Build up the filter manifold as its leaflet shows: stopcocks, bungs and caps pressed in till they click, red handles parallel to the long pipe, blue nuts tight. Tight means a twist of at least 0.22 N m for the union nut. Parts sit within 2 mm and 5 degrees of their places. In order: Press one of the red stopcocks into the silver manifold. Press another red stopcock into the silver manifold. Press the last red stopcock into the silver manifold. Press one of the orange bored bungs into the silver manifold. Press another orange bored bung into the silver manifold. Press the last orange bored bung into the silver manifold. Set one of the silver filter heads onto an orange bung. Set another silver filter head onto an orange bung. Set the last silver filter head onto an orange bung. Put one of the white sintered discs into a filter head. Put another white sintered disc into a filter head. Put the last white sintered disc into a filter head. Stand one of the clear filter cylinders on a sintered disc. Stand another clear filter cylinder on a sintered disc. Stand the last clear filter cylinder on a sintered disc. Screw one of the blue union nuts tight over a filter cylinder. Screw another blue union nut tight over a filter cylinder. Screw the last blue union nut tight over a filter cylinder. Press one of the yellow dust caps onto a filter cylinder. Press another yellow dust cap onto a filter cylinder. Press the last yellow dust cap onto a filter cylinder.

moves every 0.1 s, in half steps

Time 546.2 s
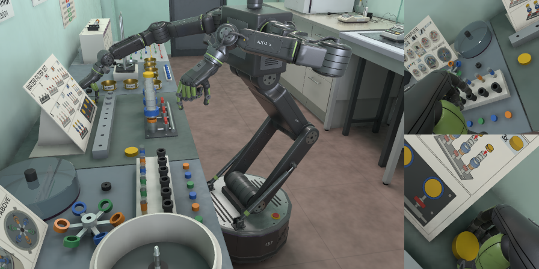C528 R370655620500600500410501457041t515518624i521575626m504573626r488569622l472571609e454583669 L499600486500600500590500543046t515495624i515412625m506456574r490460566l479462559e594562477

Rt503535490i499481496m500491497
R503484501i499481495m500490496
R503460501t503533490i499478494m500487496r500497500l500498500
R503430501
R503408501
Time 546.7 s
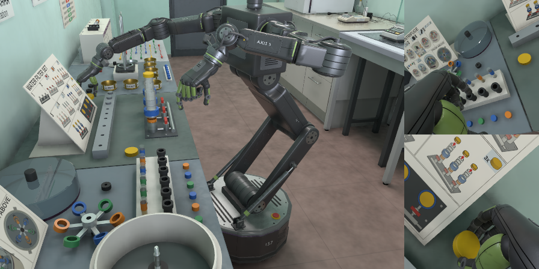C528 R370644620500600500410500457039t515520624i521575626m504572625r488566622l472569609e453579672 L498600487500600500590500543046t515495624i515412625m506456574r490460566l479462559e594562477

R504394499
R506392500e503448520
R516394492e502446518
R532400483
R553414475
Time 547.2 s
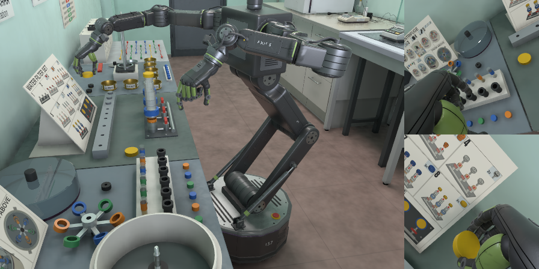C528 R375617617500600501410500457039t515520624i521574625m504572625r488566622l472568609e454565678 L499600486500600500590500543046t515495624i515412625m506456574r490460566l479462559e594563477

R571432465
R582454457
R591472452
R595484450
R595490450e504484505
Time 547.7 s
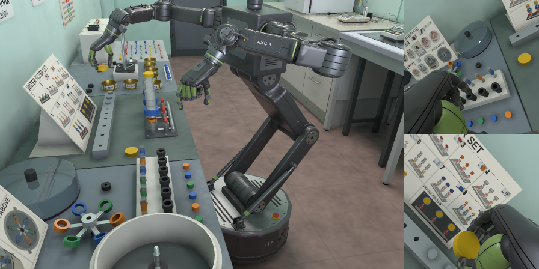C528 R399607605500600501410500457039t515520624i521574625m504572625r488566622l472568609e457559684 L499600486500600500590500543046t515495624i515412625m506456574r490460566l479462559e594563477

R596490448
R594490449t502533489
R597490450
R595488450498500501500
R593488451
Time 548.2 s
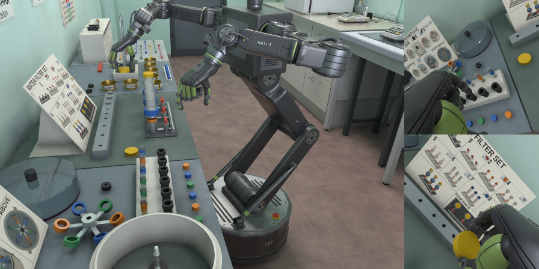C528 R423605592499600500410499457039t515520624i521575625m503572625r488566622l472568609e455556680 L499600486500600500590500543046t515495624i515412625m506456574r490460566l479462559e594563477

R593490451e488478453
R593490451
R592490454
R576496463
R553506475
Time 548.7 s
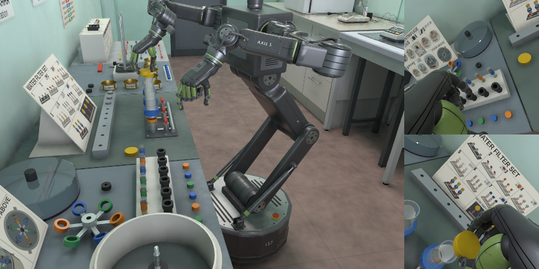C528 R449603578499600500410499457039t515520624i521575625m503572625r488566622l472568609e452552666 L499600486500600500590500543046t515495624i515412625m506456574r490460566l479462559e594562477

R528512488
R509506497
R503500501
hold
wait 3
R499500504
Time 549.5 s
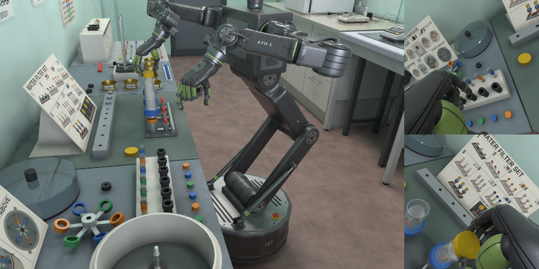C528 R451605577500600500410500457039t515520624i521575625m503572625r488566622l472568609e452552663 L499600486500600500590500543046t515495624i515412625m506456574r490460566l479462559e594562477

hold
hold
hold
R493512498505500484500
R484526495509500470500
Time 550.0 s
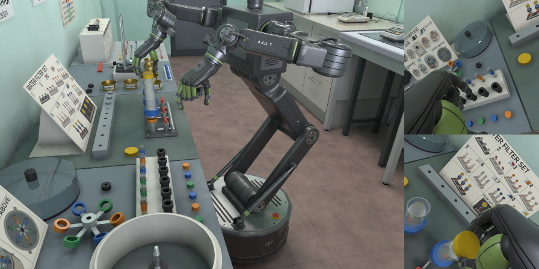C528 R450606577505600502410505457039t515520624i521575625m503572625r488566622l472568609e452553663 L499600486500600500590500543046t515495624i515412625m506456574r490460566l479462559e594562477

R482526496512500466500
R489520498512500468500
R501510502510500480500e499500484
R508502506504500492500
R513498508499500498500
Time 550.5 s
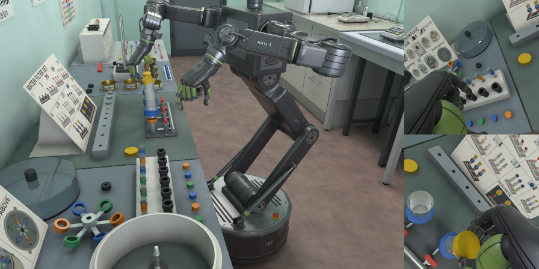C528 R449611576527596511414529459039t515520624i521575625m503572625r488566622l472568609e451555660 L499600486500600500590500543046t515495624i515412625m506456574r490460566l479462559e594562477

R514498510498500501500
R511498509494500513500
R508500506489500525500
R508502506488500527500
R506502506489500523500
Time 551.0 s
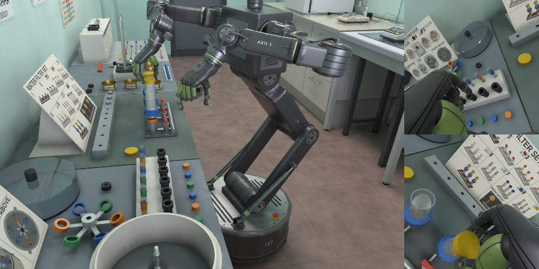C528 R452611578511599503410511457039t515520624i521575625m503572626r488566622l472568609e451556663 L499600486500600500590500543046t515495624i515412625m506456574r490460566l479462559e594562477

R504502505490500520500
R503504503493500517500
R501504502496500508500
R498504501
R499502503498500501500
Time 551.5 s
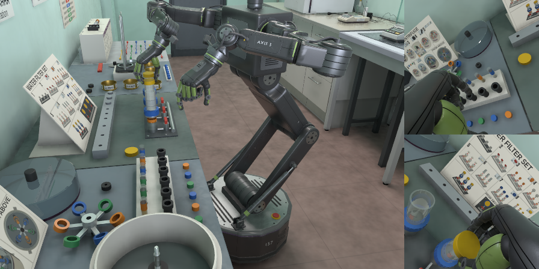C528 R451613578502600498410501457039t515520624i521575625m503572626r488566622l472568609e451557664 L499600486500600500590500543046t515495624i515412625m506456574r490460566l479462559e594562477

hold
hold
R501498502t502538486i500475493m501486495
Rt503543483i500473492m501485495
R501508502i499472492
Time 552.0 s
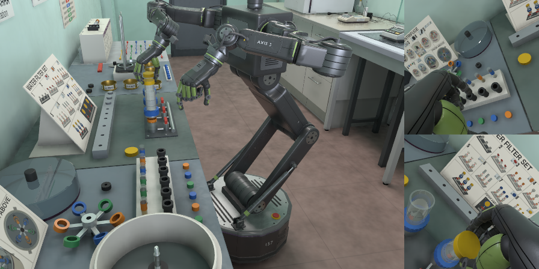C528 R451613577501600498410500457038t512520624i522574626m504573626r488566622l472568609e451557664 L499600486500600500590500543046t515495624i515412625m506456574r490460566l479462559e594562477

R503516501t506543483m501484495e500502494
R503520503
R504526505
R501526504t508544482i499473492m500484495
hold
R502524506503500497500
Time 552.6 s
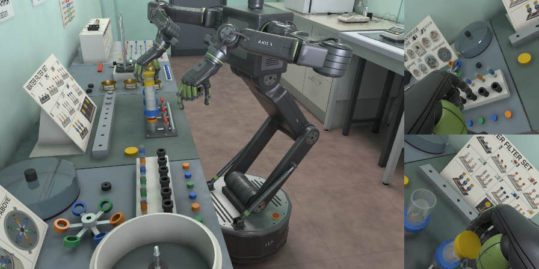C528 R451615577500600497410498457038t511521624i521574625m503573625r488566622l472568609e451558664 L499600486500600500590500543046t515495624i515412625m506456574r490460566l479462559e594562477

hold
R502520506
R502508506
R501494504
R501490504
R503488503
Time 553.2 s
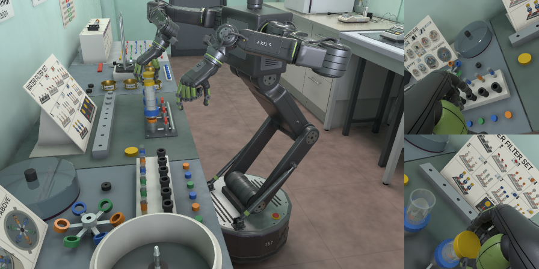C528 R451614577501600498410500457038t512521624i521574626m503573626r488566622l472568609e451557664 L498600486500600500590500543046t515495624i515412625m506456574r490460566l479462559e594562477

hold
R503492503
hold
hold
R501502504
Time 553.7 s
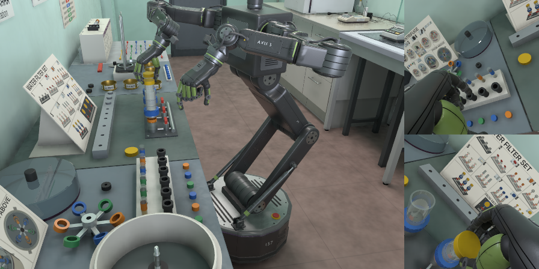C528 R451613577501600498410500457038t512520624i521574626m503573626r488566622l472568609e451557664 L499600486500600500590500543046t515495624i515412625m506456574r490460566l479462559e594562477

R501508504
hold
hold
hold
Li500499500m500500501
Lt500504501i501495501m499499512r500501505l501500501
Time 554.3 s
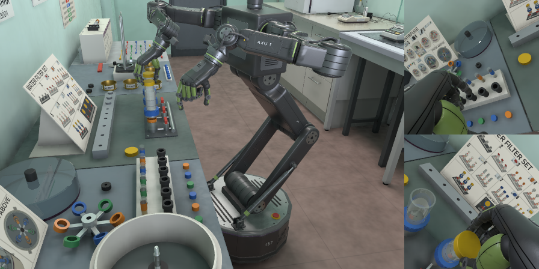C528 R451614577501600498410500457038t512521624i521574626m503573626r488566622l472568609e451557664 L499600486500600500590500543046t515495624i515412625m506456574r490460566l479462559e594562477

Lt500510500i503488500m498491532r499498527l502503512
Lt500514499i505488499m498462546r496472551l499490539
Lt500513498i505488498m498441537r496439549l493458547
Lm500455520r497440528l491437530
Rt505544482 Lm501474502r501465506
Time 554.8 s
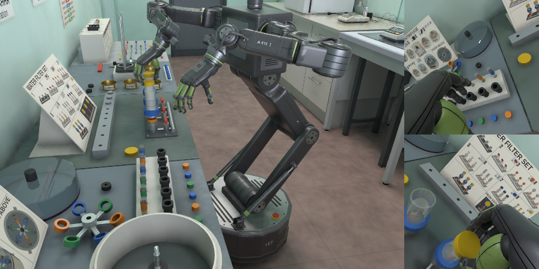C528 R451614577501600498410500457038t512521624i521574626m503573626r488566622l472568609e451558664 L499600486500600500590500543096t515512623i521394624m504402626r486404623l472414609e594562477

Lm500489499r501484498l499473495
Lr501492498l501491496
Ll501495498
Ll500496498
Ll500498499
Ll500499499
hold
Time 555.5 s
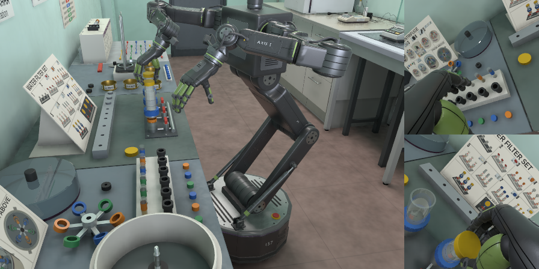C528 R451614577501600498410500457038t511521624i521574626m503573626r488566622l472568609e451558664 L499600486500600500590500543096t515512623i521394624m504394625r488393621l472397603e594562477

hold
Ll500501501
hold
Ll500500501
Rt505538487i499477494m501486496 Lt500494501i500504501m500504500r500505500l500501501
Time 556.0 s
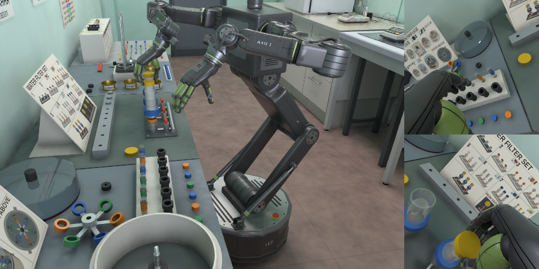C528 R451614577501600498410500457038t511521624i521574626m503573626r488566622l472568609e451558664 L499600486500600500590500543096t515512623i521394624m504394625r488393621l472397603e594562477

Rt502517496i500490498m501494498 L488508508t500482501i500512501m500513500r500513500l500509505
Rt500499500i500501500m500501500r500501500l500501500 L469522515t500483501i500513501m500513500r500513500l500510505
Rt500497500i500503500m500503500r500503500l500503500 L448536522t500486500i500512500m500513500r500513500
Rt500496500i500504500m499504500r500505500l500505500 L435544527t500493500i500511500m500511500r500506500l500508503
Rt502487500i500513500m500513500r500513500l500518500 L428550529t500491500i500504500m500503500r500506500
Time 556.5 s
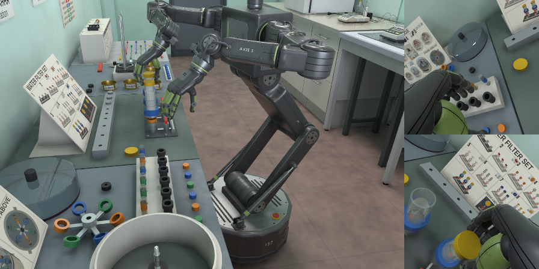C528 R451614578501600498410500457046t511517624i522579626m503577626r488570622l472573610e451558664 L486609491501600500590499543064t515492624i521413625m504413625r488411621l472410609e583563475

Rt503489500m500510500r500514500 L426552532t500498500i500502500m500502500r500503500l500503501
R501480504t503493500i499504500m501505500r500513500 L426552532i500502500m500502500r500504500l501502500
R502458506t502500500 L428552529e415516510
R490456531 L426554530l500501500e418514513
R475466562 L426552530
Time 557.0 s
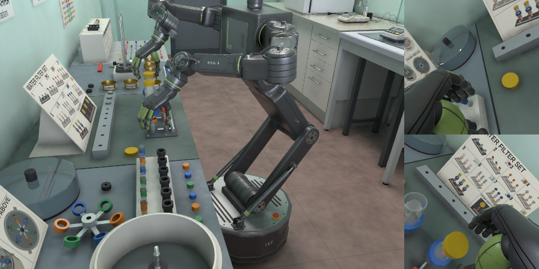C528 R449607582501600498410500457061t515509624i521585626m504585626r488584622l472587609e452554667 L465625498501600500590499543060t515490624i521415625m504415625r488415621l473413609e559567477

R467478583e524496589 L424552532
R464484591e532500593 L424552532
R464490591e538508591 L428552529
R465492588503500501500e541514588 L433548525
R465490588e546516584 L450542519
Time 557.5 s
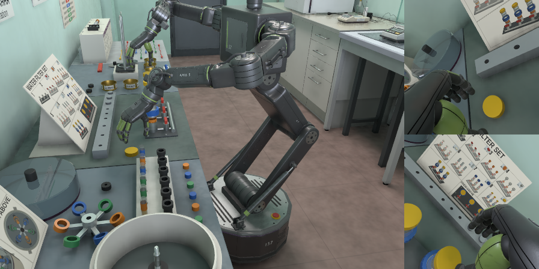C528 R439604606501600499410500457061t515509624i521585626m504585626r488585622l472587609e461556693 L445639506501600500590499543060t515490624i521415625m504415625r488415621l472413609e538574486

R465490588e551516580 L472536512
R465490588e554512572 L491520503
R467490588 L499506498
R466490586
R467490581503500501500
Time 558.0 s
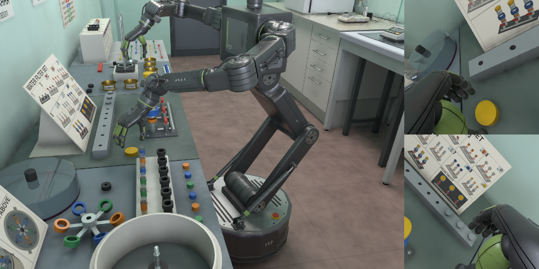C528 R428602630500600499410500457061t515509624i521585626m504585626r488585622l472587609e477560712 L442644507500600500590500543060t515490624i521415625m504415625r488415621l472413609e534577489

R474492566 L502498499
R480494547
R490496527
hold
hold
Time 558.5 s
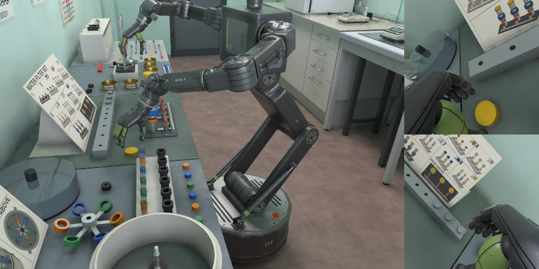C528 R424601640500600500410500457061t515509624i521585626m504585626r488585622l472587609e483562718 L442644507500600500590500543060t515490624i521415625m504415625r488415621l472413609e534578489

hold
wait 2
R503496497
R504496494 L503496497
hold
hold
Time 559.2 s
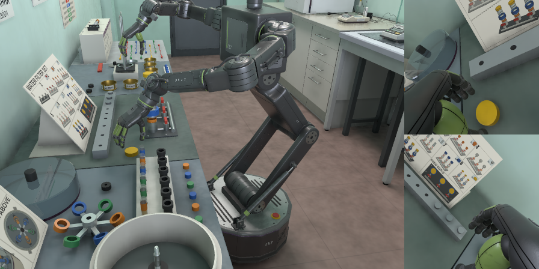C528 R424601639500600500410500457061t515509624i521585626m504585626r488585622l472587609e482562717 L442643507500600500590500543060t515490624i521415625m504415625r488415621l472413609e534577489

hold
L500520500
L498542501
L500550500
L502540499
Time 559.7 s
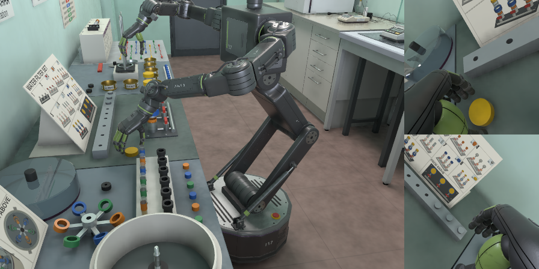C528 R424601639500600500410500457061t515509624i521585626m504585626r488585622l472587609e482562717 L442651507500600500590500543060t515490624i521415625m504415625r488415621l472413609e533581490

L504524499
hold
L502498499
hold
Lt500495500i500505500m500505500r500505500l500504500
hold
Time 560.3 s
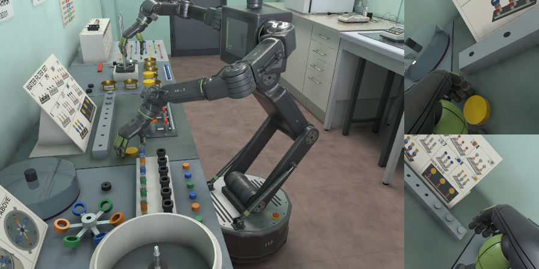C528 R424601639500600500410500457061t515509624i521585626m504585626r488585622l472587609e483562717 L442654507500600500590500543058t515490624i521416625m504416625r488416621l472414610e533583491

Lt500495500i500505500m500505500r500505500l500504500
Lt500496500i500505500m500505500r500505500l500503500
Lt500496500i500505500m500505500r500505500l500504500
Li500505500m500505500r500505500
Lt500496500i500505500m500505500r500505500l500503500
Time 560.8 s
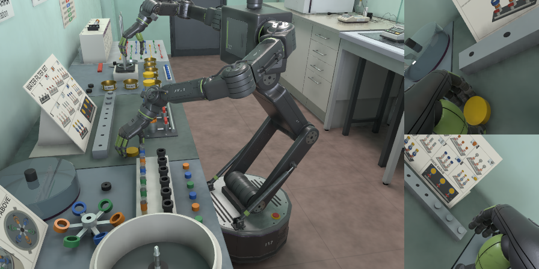C528 R424601639500600500410500457061t515509624i521585626m504585626r488585622l472587609e483562717 L442654507500600500590500543045t515484624i521424625m504424625r488424621l472420610e533583491

Lt500501500i500499500m500505500r500505500l500504500
Li500499500m500505500r500505500
Lt500493499i500505499m500501499r500504500l500507500
Lt501478496i500512498m500503499
Lt503466491i499518496m500506498
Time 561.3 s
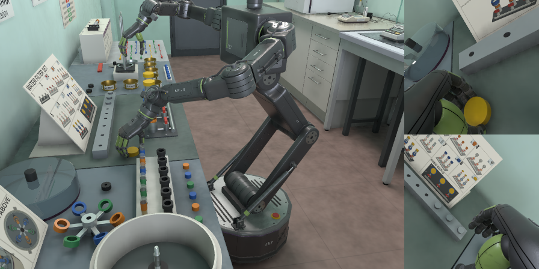C528 R424601639500600500410500457061t515509624i521585626m504585626r488585622l472587609e482562717 L442654507500600500590500543041t515483624i521426625m504427625r488431621l472428610e533583491

L502494499t503466490i499518495m501508497
L502472499t503467490i499521495m501511497r500501500l500502500
L502446499i499522495r500502500
L504420499e504458488
L502400499e502450489
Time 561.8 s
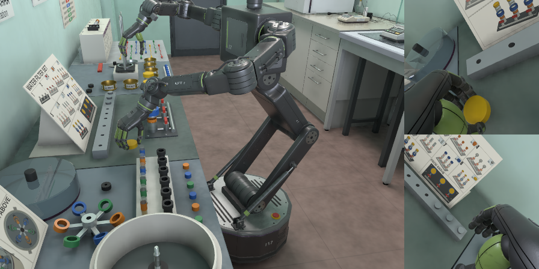C528 R424601639500600500410500457061t515509624i521585626m504585626r488585622l472587609e483562717 L442644507500600500590500543039t515480624i521425626m504427625r488433621l472431610e534578489

L503392503e501448491
L506396513e504448492
Re500498500 L514406533
L522420558
L524436576
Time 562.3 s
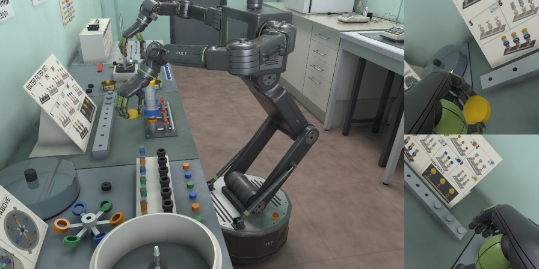C528 R424601639500600500410500457061t515509624i521585626m504585626r488585622l472587609e483561717 L444617515499600500590501543039t515480624i521425626m504427625r488433621l472431610e534564487

L531454589
L532456595
L532458593
L531460591
L529466583
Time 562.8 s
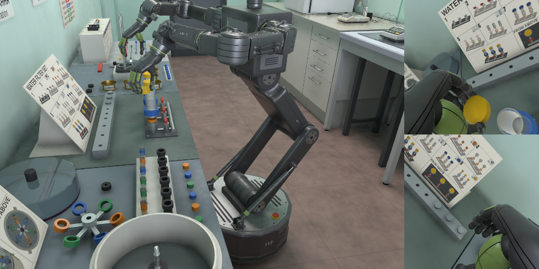C528 R424601639500600500410500457061t515509624i521585626m504585626r488585622l472587609e482562717 L452605540500600500590501543039t515480624i521425626m504427625r488433621l472431610e527558493

L522482564
L516498539
L508502516
hold
L504500499
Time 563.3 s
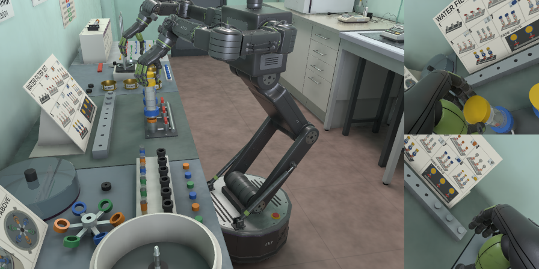C528 R424601639500600500410500457061t515509624i521585626m504585626r488585622l472587609e482562717 L455604550500600500590500543039t515480624i521425626m504427625r488433621l472431610e522557497

hold
L501500497501500497500
L493512492508500487500
L485524488515500476500e492510507
L485524488517500469500e486508513
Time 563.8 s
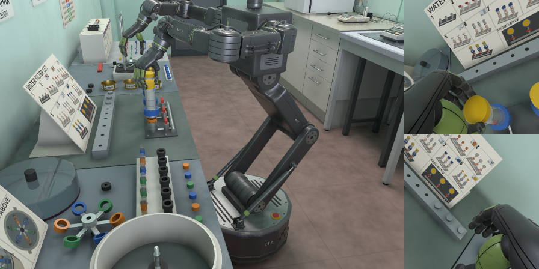C528 R424601639500600500410500457061t515509624i521585626m504585626r488585622l472587609e482562717 L454607549510599506590488543039t515480624i521425626m504427625r488433621l472431610e522559498

L491518492515500470500
L502510499510500480500
L511504502504500492500
L515498506
L516498505499500503500
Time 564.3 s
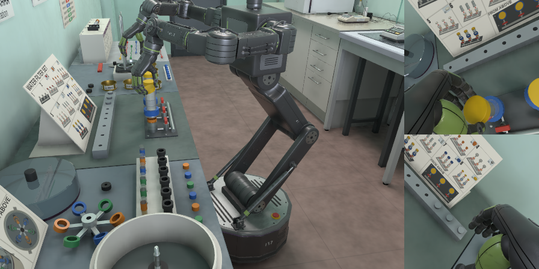C528 R424601639500600500410500457061t515509624i521585626m504585626r488585622l472587609e482562717 L454610549526596513586471541039t515480624i521425626m504427625r488433621l472431610e520560499

L514498504494500513500
L511500502489500523500
L509502501488500525500
L509502501489500525500
L506504500491500522500
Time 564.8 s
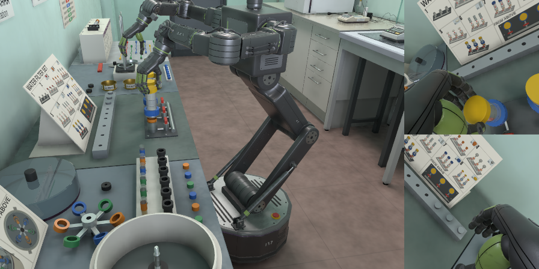C528 R424601639500600500410500457061t515509624i521585626m504585626r488585622l472587609e482562717 L456610550507600504590492543039t515480624i521425626m504427625r488433621l472431610e523560497

L504504501493500517500
L502504499
L499504498499500503500
hold
hold
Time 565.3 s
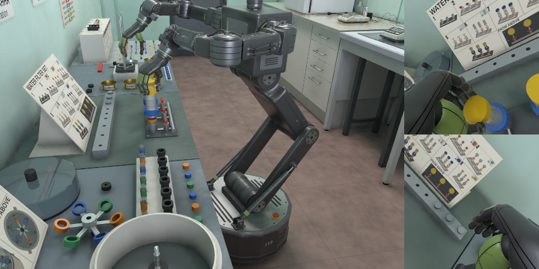C528 R424601639500600500410500457061t515509624i521585626m504585626r488585622l472587609e482562717 L455612549499600501590500543039t515480624i521425626m504427625r488433621l472431610e523562496

hold
Lt504460485i499527492m501514495
Lt505458483i499528491
L502506499t505456483i499530491m501516495r500502500l501502500
L502516499e497502503
L503522501
L504528501
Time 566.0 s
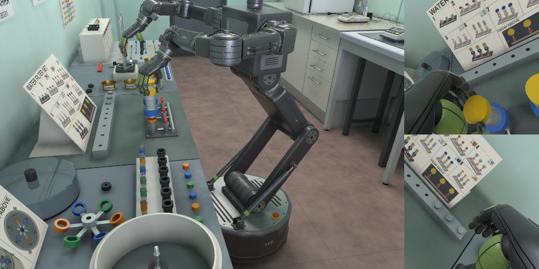C528 R425601639500600500410500457061t515509624i521585626m504585626r488585622l472587609e482562717 L455613550498600501590501543038t515479624i522425626m504428625r488435621l473433610e523561496

L506528498
hold
hold
Lt508457482i498531490
hold
L504520501
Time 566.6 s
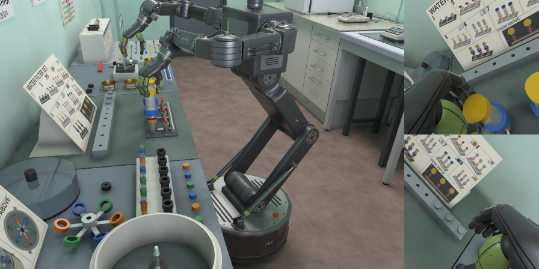C528 R425601639500600500410500457061t515509624i521585626m504585626r488585622l472587609e482562717 L455614550498600501590502543037t514479624i522425625m504429624r488435621l473433610e523562496

L504522501
Lt506456481i498529491m500513496
hold
hold
L506508500
L506494498
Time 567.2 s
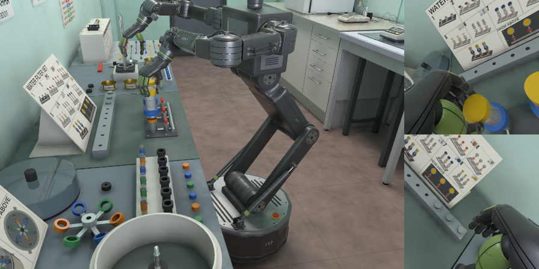C528 R424601639500600500410500457061t515509624i521585626m504585626r488585622l472587609e482562717 L455614550498600501590501543036t513478624i522425626m503429625r488435621l473433610e523562496

L504490499
L504488501
hold
L504492501
L504494499
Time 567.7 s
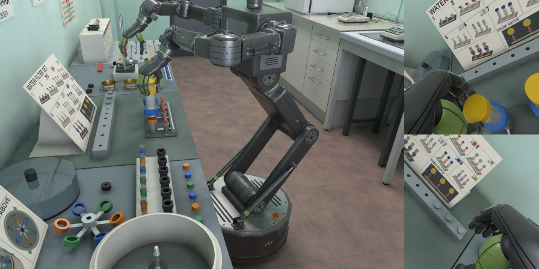C528 R424601639500600500410500457061t515509624i521585626m504585626r488585622l472587609e483562717 L455613550499600501590501543036t513478624i522425626m503429625r488435621l473433610e523562496

hold
hold
L502502499
L504508499
hold
hold
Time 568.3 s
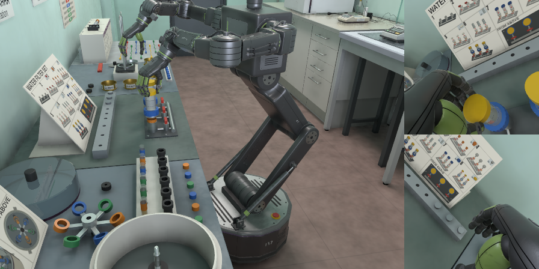C528 R424601639500600500410500457061t515509624i521585626m504585626r488585622l472587609e482562717 L455614550499600501590501543037t513479624i522425626m503429625r488435621l473433610e523562496

hold
Lt502476493i499515497m501507498
Lt500501500i500501500m500501500
Lt500502500i500498500m500498500r500498500l500498500
Lt500504500i500496500m500496500r500495500l500495500
Lt501510499i500490500m500489500r500484500l500484500
Lt501513500i499486500m501484500r500483500l500484500
